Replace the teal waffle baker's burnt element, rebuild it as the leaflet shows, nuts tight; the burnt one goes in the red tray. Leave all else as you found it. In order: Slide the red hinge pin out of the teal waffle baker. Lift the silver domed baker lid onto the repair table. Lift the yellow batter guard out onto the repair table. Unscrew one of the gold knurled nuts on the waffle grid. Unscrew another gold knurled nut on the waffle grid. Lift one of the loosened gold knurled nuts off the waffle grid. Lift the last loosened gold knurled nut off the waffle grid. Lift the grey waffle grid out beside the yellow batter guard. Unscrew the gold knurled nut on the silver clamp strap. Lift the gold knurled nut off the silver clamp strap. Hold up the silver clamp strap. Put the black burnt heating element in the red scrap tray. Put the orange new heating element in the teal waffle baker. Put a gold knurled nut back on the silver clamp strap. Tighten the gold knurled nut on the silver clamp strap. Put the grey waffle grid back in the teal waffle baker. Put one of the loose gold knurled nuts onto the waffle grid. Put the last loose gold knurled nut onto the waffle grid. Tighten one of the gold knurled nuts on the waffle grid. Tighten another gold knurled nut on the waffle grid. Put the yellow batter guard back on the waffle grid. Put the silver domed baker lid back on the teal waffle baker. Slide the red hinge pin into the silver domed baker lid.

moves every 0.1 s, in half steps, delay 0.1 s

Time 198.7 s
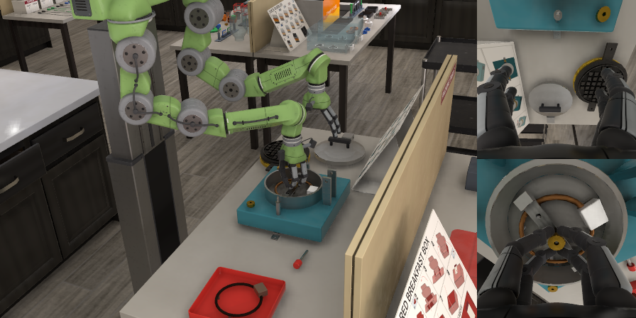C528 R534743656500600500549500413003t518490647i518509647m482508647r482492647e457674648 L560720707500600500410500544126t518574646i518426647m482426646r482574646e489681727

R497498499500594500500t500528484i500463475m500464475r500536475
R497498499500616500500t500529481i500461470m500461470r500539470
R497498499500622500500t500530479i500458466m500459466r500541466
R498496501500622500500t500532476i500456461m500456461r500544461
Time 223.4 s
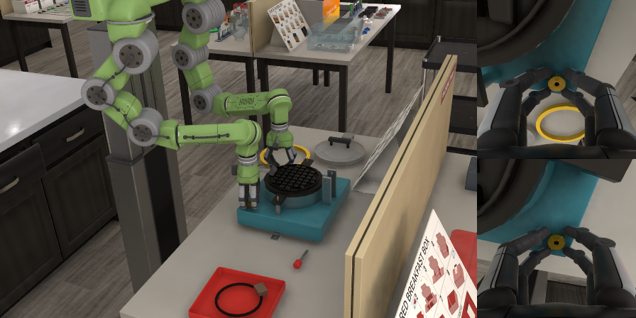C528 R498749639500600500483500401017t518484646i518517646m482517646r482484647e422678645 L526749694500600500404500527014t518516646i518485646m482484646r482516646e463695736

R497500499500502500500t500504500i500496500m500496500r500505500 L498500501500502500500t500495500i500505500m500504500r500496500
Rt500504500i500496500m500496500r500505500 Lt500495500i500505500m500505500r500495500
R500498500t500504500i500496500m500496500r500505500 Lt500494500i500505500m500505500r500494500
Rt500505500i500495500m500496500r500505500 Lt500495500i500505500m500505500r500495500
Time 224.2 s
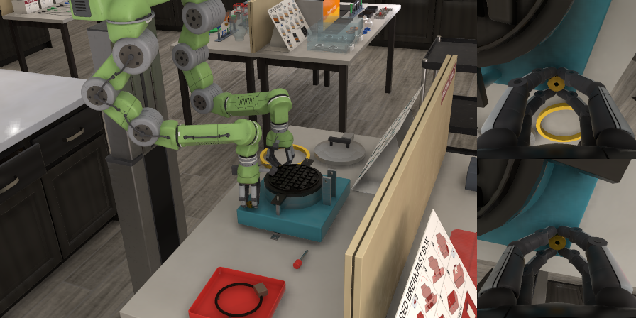C528 R498748639500600500482500402000t518493647i518509647m482510647r482493648e422678645 L526749694500600500404499528000t518507647i518493647m482492646r482507647e463695736

R500472500499498498500t500509496i500487494m500487494r500513493 L502472499499498498500t500485492i500521488m500521489r500479489
R512450492499490498500t500515492i500481489m500478489r500520488 L513454496500492500500i500521488
R529436481500480500500t500515492i500479488m500478488r500522487 L528440488500486500500
R548430471499468503500i500479488m500479489 L552432479500478500500
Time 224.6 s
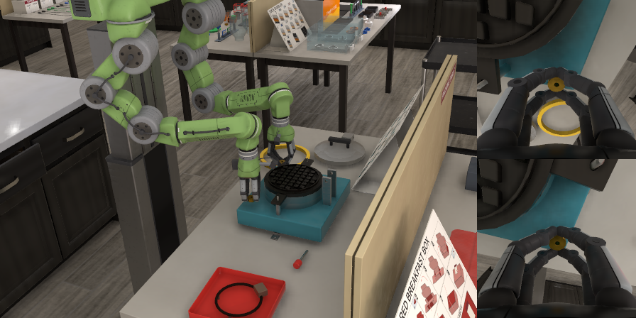C528 R500741638501600500487500401000t519495645i518506646m482507645r482496646e422676645 L528741693500600500403500524000t519505646i518495645m482494645r482505645e464694735

R565436461498458501500i500482490r500519489e571482489 L569436472500470500500
R572458457500452500500 L579456470500466500500
R571482458500454500500 L575478471501466502500
R551496468500466500500 L554492478500474500500
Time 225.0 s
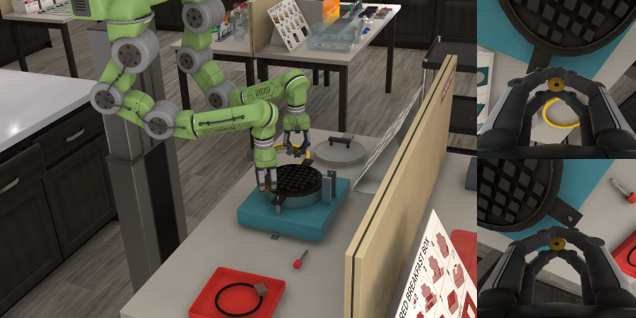C528 R513730630500600500517500402000t519497644i518503644m482504644r482498645e436672643 L543731688500600500400500503000t519505646i518495645m482494645r482505645e478690727

R530498480499478498500 L532496488501484497500
R510498493499488498500 L510500497
L500498500499498498500
hold
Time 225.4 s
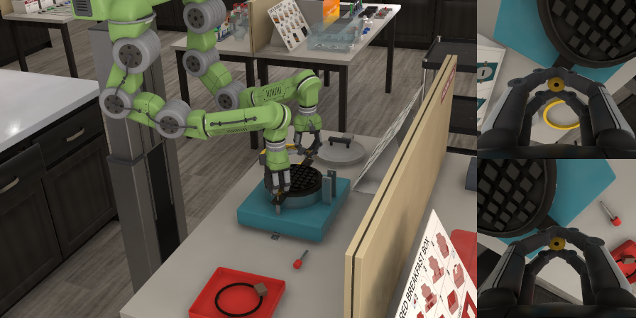C528 R520730626500600500532500405000t519497644i518503644m482504644r482498645e444671641 L549731685500600501400500492000t519505646i518495645m482494645r482505645e486690723

R498500501 L498498501
hold
hold
R500500500t499512494 L500500500
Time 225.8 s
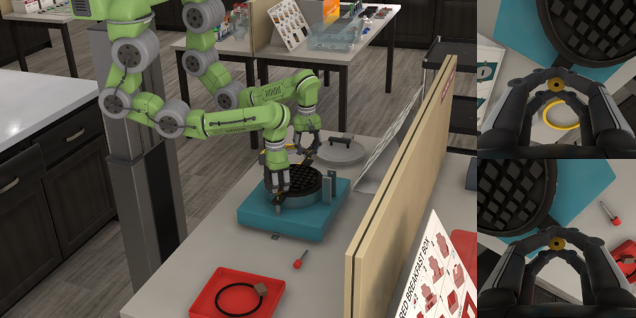C528 R520730626500600500531500405000t519497645i518503644m482504644r482498645e444671641 L549730685500600500400500492000t519505646i518495645m482494645r482505645e486690723

R499502503 L500500500
hold
hold
R497498499t499513493
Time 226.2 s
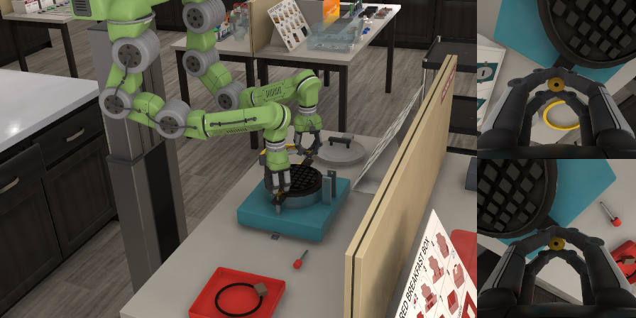C528 R520731626500600500531500405000t519497645i518503644m482504644r482497645e444671641 L550731685500600500400500492000t519505646i518495645m482494645r482505645e486690722

hold
L498500501
R497504499r500521488 L496502502
R497508499 L495506503
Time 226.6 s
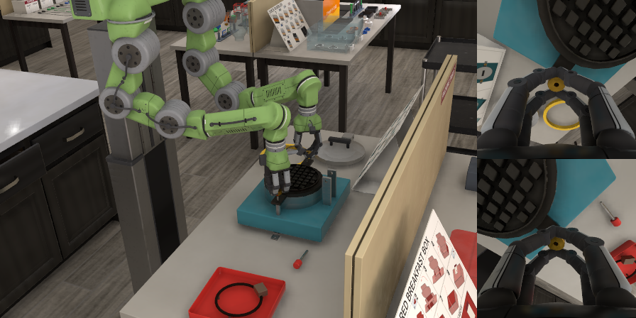C528 R520731626500600500531500405000t519496645i518502644m482504644r482497645e444671641 L550731685500600500400500492000t519505646i518495645m482494645r482505645e486690722

R498510501 L496512500
R498512501 L497514499
R498514501 L498514501
R496514502 L498512501
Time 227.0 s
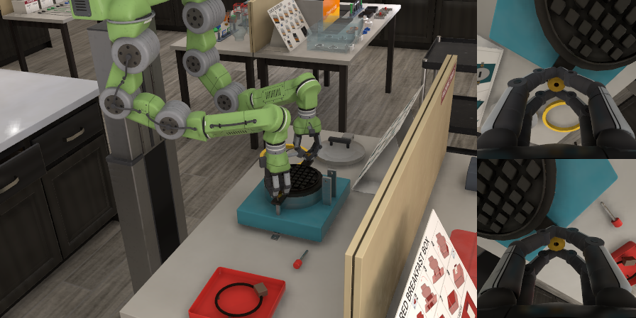C528 R520733626500600500531500405000t519496646i518502644m482504644r482498646e444672641 L549733685500600500400500492000t519505646i518495645m482494645r482505645e485691723

R496512502501502502500 L498506501500502500500
R498506501500530500500 L498500501500528500500
R498500501499576498500 L498500501500576500500
R498498501499610498500 L498500501500610500500r500480489
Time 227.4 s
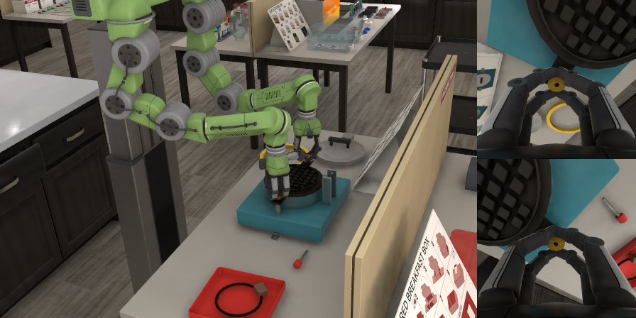C528 R520735626500600500524500403000t519495646i518502643m482504644r482497646e444673641 L549735685500600500400500500000t519505646i518495645m482494645r482505645e485691723

R498498501500622500500 L498500501500622500500
R500498500500622500500 L498500501500622500500
R500498500500622500500 L498500501500622500500
R500498500499624498500 L498500501500624500500e496480502
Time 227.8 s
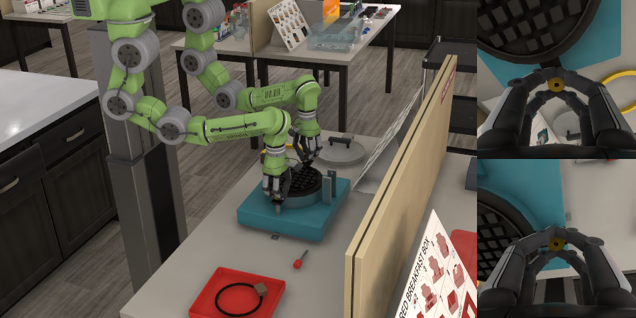C528 R520735626500600500436500423000t519495646i518502643m482504644r482498646e444676641 L549735685500600500441500581000t519505646i518495645m482494645r482505645e484689723

R500498500499624498500 L498500501500624500500
R499498498500622500500 L498500501500624500500
R499498498500622500500 L498500501500622500500
R499498498500624500500 L498498501499622498500
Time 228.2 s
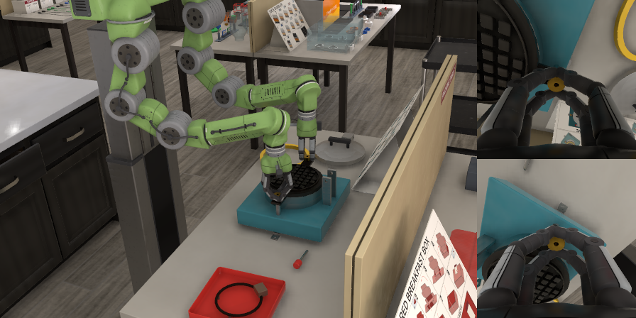C528 R520735626500600500400500502000t519495646i518502643m482504644r482498645e444680641 L549735685500600500527500596000t519505646i518495645m482494645r482505645e484685724

R499498498500624500500 L498498501499622498500
R499498498498624501500 L498500501500624500500
R499498498498622501500 L498500501500624500500
R499498498500622500500 L498498501500622500500
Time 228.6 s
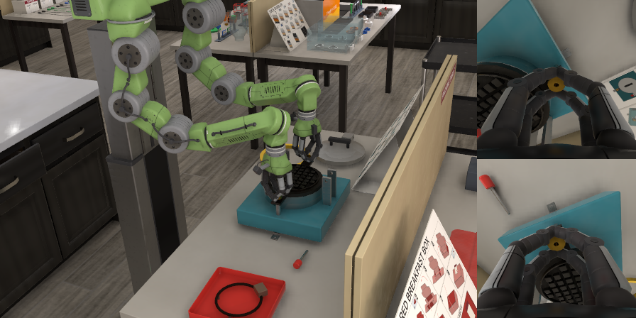C528 R520735626500600500431500572000t519495646i518502643m482504644r482498645e445684640 L549735685500600500587500550000t519505646i518495645m482494645r482505645e483682724

R499498498500622500500 L498498501499622498500e498478501
R499498498500624500500 L498500501499624498500
R499498498500624500500 L498500501499622498500
R499498498500624500500 L498500501502622499500
